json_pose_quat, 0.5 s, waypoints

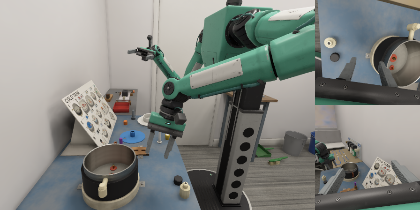R 535 -55 431, 44 89 -8, 88 -42 21, 110. L 435 478 152, 26 16 -95, 97 -5 25, 52. Base. Camera 466 941 471, -5 -95 -32, -100 4 4
{"right": {"position": [0.535, -0.055, 0.431], "rotation": [0.295, -0.581, -0.451, -0.610], "gripper": 0.110}, "left": {"position": [0.435, 0.478, 0.152], "rotation": [0.033, 0.707, 0.690, 0.151], "gripper": 0.052}, "base": [0.000, 0.000, 0.000]}

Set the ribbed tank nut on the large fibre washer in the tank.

{"right": {"position": [0.535, -0.055, 0.432]}, "left": {"position": [0.339, 0.507, 0.087], "rotation": [-0.003, 0.688, 0.726, 0.007]}}
